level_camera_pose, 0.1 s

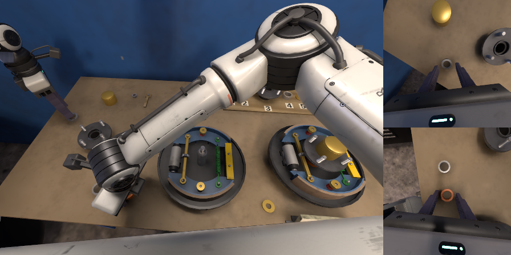R -181 492 128, -24 97 8, 33 0 94, 54. L -461 455 407, 0 100 0, 65 1 -76, 54. Base. Head -4 54. Camera 508, 0 81 58, 100 0 0
R455623282476597508533500594054 L385614352500600500565501424054 B500500500 E500500

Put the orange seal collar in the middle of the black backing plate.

R455623282476597508533500594016
